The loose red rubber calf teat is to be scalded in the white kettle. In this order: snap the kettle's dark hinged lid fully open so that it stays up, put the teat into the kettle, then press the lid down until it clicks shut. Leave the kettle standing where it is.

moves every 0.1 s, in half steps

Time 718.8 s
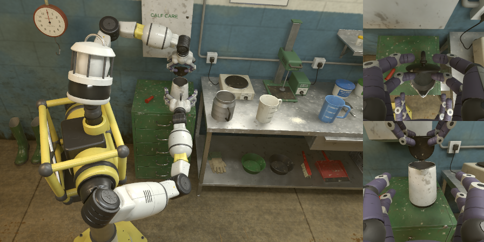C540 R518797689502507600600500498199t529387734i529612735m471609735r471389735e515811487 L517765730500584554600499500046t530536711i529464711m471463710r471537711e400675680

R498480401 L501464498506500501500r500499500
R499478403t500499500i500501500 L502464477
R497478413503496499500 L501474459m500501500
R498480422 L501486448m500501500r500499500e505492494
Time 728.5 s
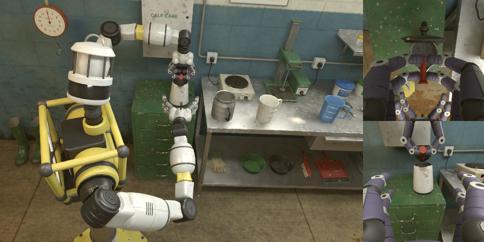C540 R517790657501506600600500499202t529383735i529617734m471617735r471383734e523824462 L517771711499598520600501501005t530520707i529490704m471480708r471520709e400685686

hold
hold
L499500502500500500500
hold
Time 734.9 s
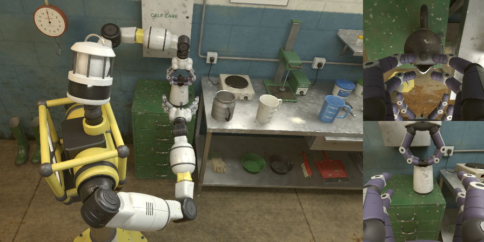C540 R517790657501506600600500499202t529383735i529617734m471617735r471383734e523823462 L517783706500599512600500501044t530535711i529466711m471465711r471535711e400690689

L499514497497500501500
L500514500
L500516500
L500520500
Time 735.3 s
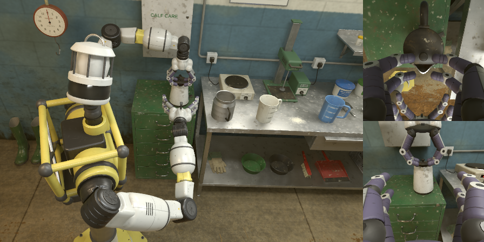C540 R517789657501506600600500499202t529383735i529617734m471617735r471383734e523823462 L517784706500599511600500501043t530534710i529465710m471465711r471535711e400691689

L498522499t500501500
L498520499t500501501
Li500499502
hold
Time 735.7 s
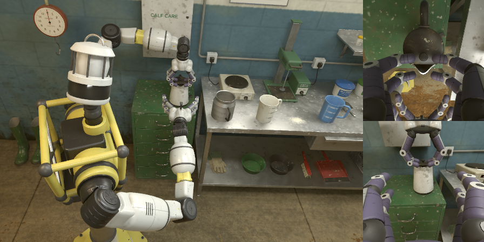C540 R517789657501506600600500499202t529383735i529617734m471617735r471383734e523823462 L517785705500599512600500501043t530534709i529466709m471465711r471535711e400690689

Li500499503
L499512502t500505506i500491513m500493509r500507509
L499486502t500512521i500477530m500483524r500517524
L498454499t500531525i500465529m500476521r500524521e495490496
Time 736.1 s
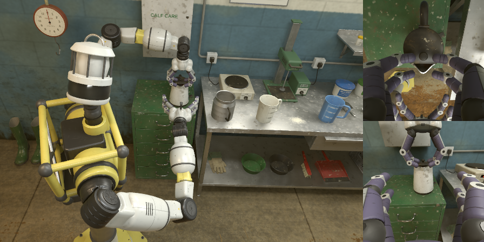C540 R517789657501506600600500499202t529383735i529617734m471617735r471383734e523823462 L518783705500599512600500501048t530539717i529466717m471457721r471543721e401689688

L498432490502500501500t500524518i500463523m500482513r500518513e493478490
L496426479509500500500t500516507i500471508m500489504r500511504e492464483
R500498500 L502418452521500498500t500503501i500497498r500505501e496444470
L500428428530500500500i500506495e505436460
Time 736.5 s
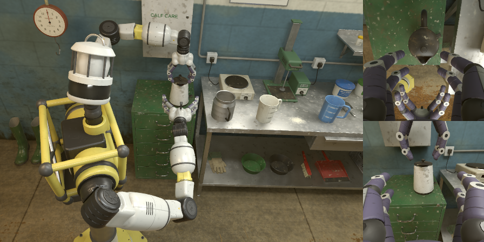C540 R517790657500506600600500500202t529383735i529617734m471617735r471383734e523823462 L517768701501598518600499501110t530563736i529428740m471438735r471562735e399682685

R501500498 L503450420534500502500i500509495m500499500r500501500e516434455
L503464425534500502500e526436452
R497500501 L501472430531500503500e531454459
L500474436527500503500e533480475
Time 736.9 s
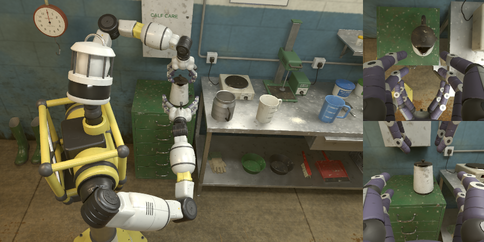C540 R517789657501506600600500499202t529383735i529617734m471617735r471383734e523823462 L518758686501590543600499501100t530563735i529437735m471437735r471563735e403670676

L502482452518500504500e531490481
R501502503 L500488465514500504500e525486478
L499492478507500503500
L500496489
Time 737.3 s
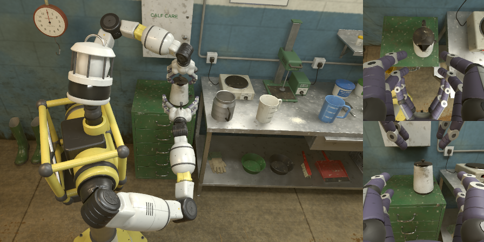C540 R517789657501506600600500499202t529383735i529617734m471617735r471383734e523824462 L517755678500584554600499501100t530563735i529437735m471437735r471563735e407667672

hold
hold
L500500500
hold
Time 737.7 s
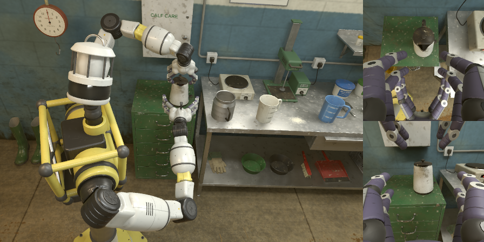C540 R517790657501506600600500499202t529383735i529617734m471617735r471383734e523824462 L518755678499585553600500501100t530563735i529437735m471437735r471563735e408667671

hold
hold
hold
hold
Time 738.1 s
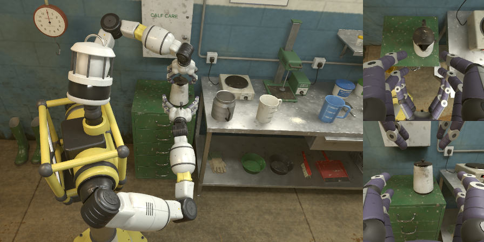C540 R517790657501506600600500499202t529383735i529617734m471617735r471383734e523824462 L517755678499585553600500501100t530563735i529437735m471437735r471563735e408667671

hold
hold
hold
hold
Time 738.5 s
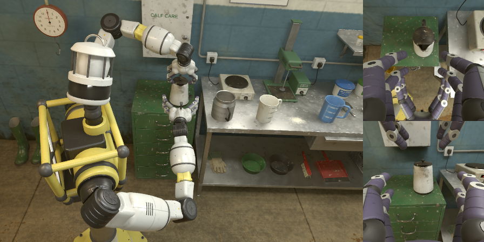C540 R517790657501506600600500499202t529383735i529617734m471617735r471383734e523824462 L518755678499585553600500501100t530563735i529437735m471437735r471563735e408667671

hold
hold
hold
hold
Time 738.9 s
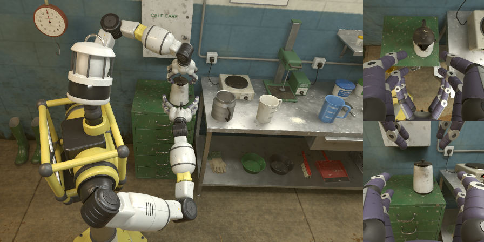C540 R517790657501506600600500499202t529383735i529617734m471617735r471383734e523824462 L518755678499585553600500501100t530563735i529437735m471437735r471563735e408667671

done
